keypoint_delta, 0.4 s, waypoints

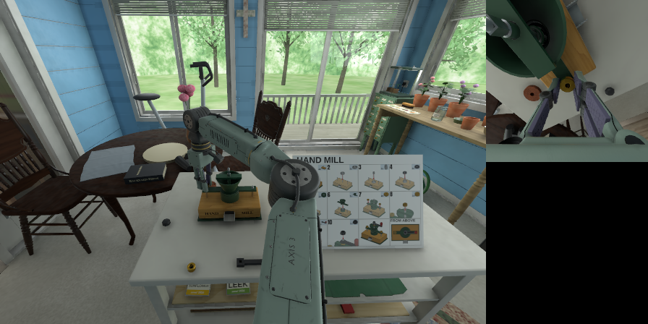R -139 424 578, 0 100 0, -52 0 -85, 24. Base. Camera 551, 0 50 87, 100 0 0

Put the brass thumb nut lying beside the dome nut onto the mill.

R500501500497500463503500537 B500500500
